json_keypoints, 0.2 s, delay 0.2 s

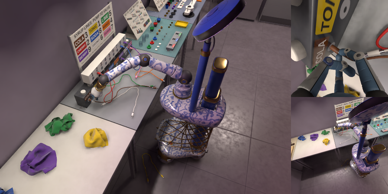R 683 367 916, 47 15 -87, -88 14 -45, 14, tips 0 28 101, 8 2 145, -8 3 145. Base. Camera -144 1226 2169, 27 -62 -74, -92 -39 -1
{"arm": {"points": [627.2, 348.8, 1020.8, 698.1, 364.9, 923.9, 668.3, 369.7, 908.8], "thumb": [0.0, 28.0, 100.9], "index": [8.3, 1.7, 145.2], "middle": [-7.6, 2.7, 144.5]}, "base": [0.0, 0.0, 0.000]}

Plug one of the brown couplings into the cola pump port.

{"arm": {"points": [625.6, 348.9, 1021.2, 703.1, 363.8, 927.6, 659.4, 370.9, 905.5], "thumb": [0.0, 28.2, 101.8], "index": [19.8, 9.5, 143.8], "middle": [-18.9, 9.1, 143.8]}, "base": [-0.3, 0.0, 0.001]}
